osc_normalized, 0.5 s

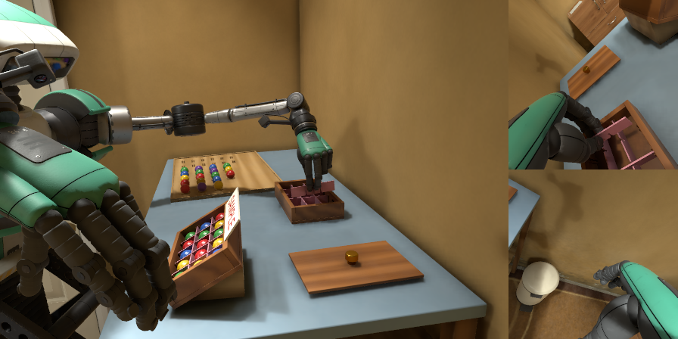R 520 -377 216, 0 0 -100, 100 0 0, 96, tips 15 -12 123, 21 106 124, 4 106 125, -13 107 122, -28 104 102. L 661 280 80, 10 -5 -99, -33 94 -8, 0, tips 15 -41 124, 24 -54 126, 6 -54 125, -10 -42 56, -22 -42 51. Base. Camera 701 -593 377, -20 94 -28, 98 19 -5

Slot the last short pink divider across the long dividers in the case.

[0.000, 0.000, 0.000, 0.000, 0.000, 0.000, -1.00, 0.000, 0.000, 0.000, 0.000, 0.000, 0.000, 0.000, 0.000, 0.000, 0.000, 0.000, 0.000, 0.000, 0.000, 0.000, -0.004, 0.012, -0.032, 0.000, 0.001, 0.014, 1.00, 0.000, 0.000, 0.000, 0.000, 0.000, 0.000, 0.000, 0.000, 0.000, 0.001, 0.007, 0.008, 0.000, 0.000, 0.000, 0.000, 0.000, 0.000]
